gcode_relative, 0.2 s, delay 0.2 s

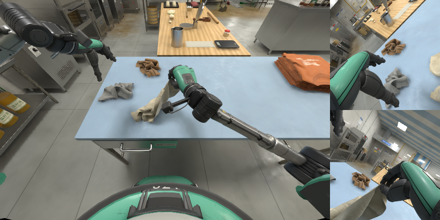R 495 -29 1028, 66 27 -70, 69 16 71, 0, tips 17 46 121, 21 58 124, 4 56 124, -13 53 122, -27 56 109. L 521 236 1071, 16 -4 -99, -95 25 -17, 96, tips 15 12 123, 21 -102 126, 4 -106 125, -13 -107 121, -28 -105 102. Base. Head 0 48. Camera 117 0 1324, 60 0 -80, 0 -100 0

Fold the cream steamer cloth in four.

T1 G91 G1 X1.0 Y-6.9 Z33.6 A0.1 B0.7 C1.0 S0.0
